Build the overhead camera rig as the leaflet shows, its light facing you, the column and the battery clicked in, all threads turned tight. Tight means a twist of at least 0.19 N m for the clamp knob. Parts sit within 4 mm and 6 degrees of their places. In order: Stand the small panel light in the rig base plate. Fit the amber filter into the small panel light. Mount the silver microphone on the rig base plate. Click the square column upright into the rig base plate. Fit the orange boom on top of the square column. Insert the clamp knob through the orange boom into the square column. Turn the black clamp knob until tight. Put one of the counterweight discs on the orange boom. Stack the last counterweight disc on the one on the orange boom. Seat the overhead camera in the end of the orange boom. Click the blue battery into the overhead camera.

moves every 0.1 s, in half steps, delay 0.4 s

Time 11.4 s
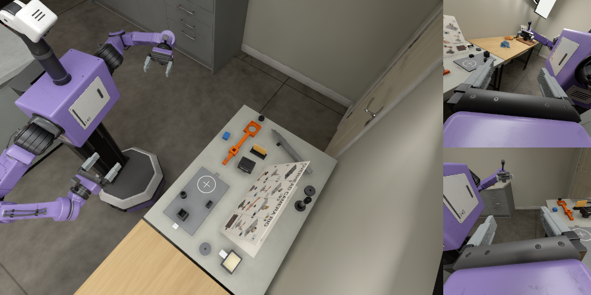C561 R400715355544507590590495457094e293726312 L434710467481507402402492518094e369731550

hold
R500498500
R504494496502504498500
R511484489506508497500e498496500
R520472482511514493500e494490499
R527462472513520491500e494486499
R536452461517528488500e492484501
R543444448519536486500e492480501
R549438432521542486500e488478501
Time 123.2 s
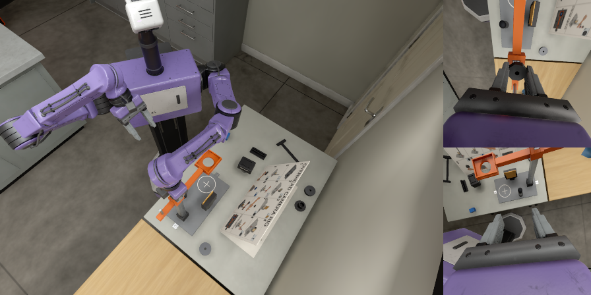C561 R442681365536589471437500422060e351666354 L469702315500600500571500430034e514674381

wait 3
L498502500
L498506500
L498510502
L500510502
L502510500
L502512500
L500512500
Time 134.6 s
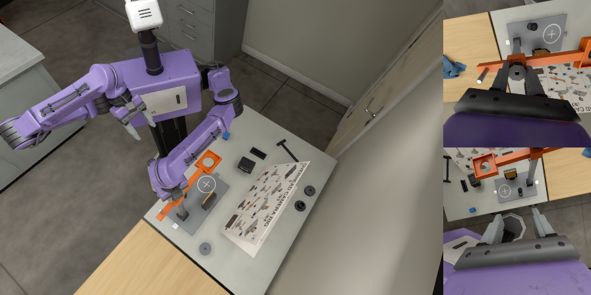C561 R442681366536589471437500422060e351666354 L468706316500600500584500554034e515664385

hold
L500500500500492500500
L502500500500454500500
L500500502500410500500e503512494
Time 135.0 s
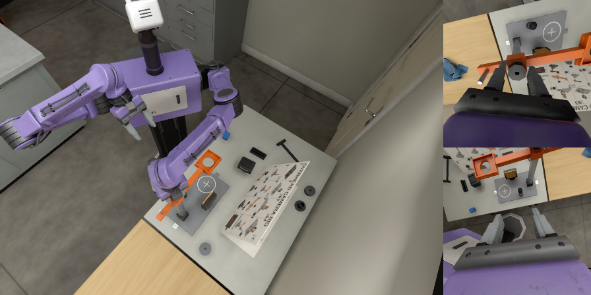C561 R442681366536589471437500422060e351666354 L468706315500600500585500552046e514664385

L500500502500380500500
L500500500500372500500
L500498500500370500500
L500500500500370500500
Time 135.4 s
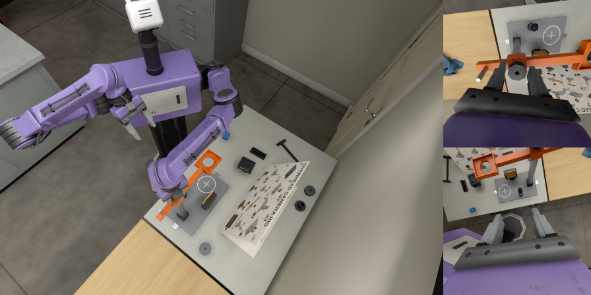C561 R442681366536589471437500422060e351666354 L469706315500600500575500566046e514664385

L500500500500370500500
L502500500500370500500
L502500500500370500500
L500500500500370500500
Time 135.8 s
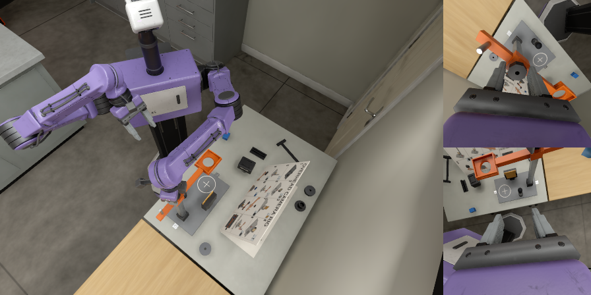C561 R442681365536589471437500422060e351666354 L469706316500600500503500600046e514666384

L500500500500370498500
L500500502500370498500
L500500502500370500500
L500500500500370500500
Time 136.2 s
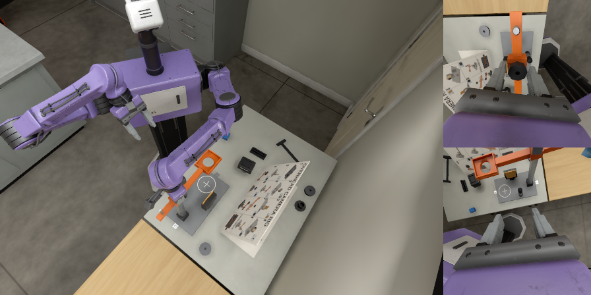C561 R442681366536589471437500422060e351666354 L469706315500600500427499569046e515667384

L500500500500370500500
L500500500500372498500
L500500500500372498500
L498500500500370500500e501518494
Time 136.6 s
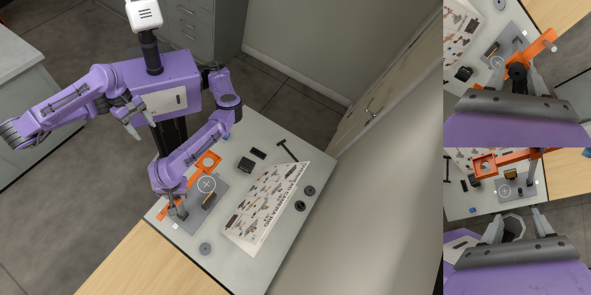C561 R442681366536589471437500422060e351666354 L469706316500600500400500492046e515669383

L500500500500370500500
L500500502500370500500
L502498500500370498500
L500500500500370498500
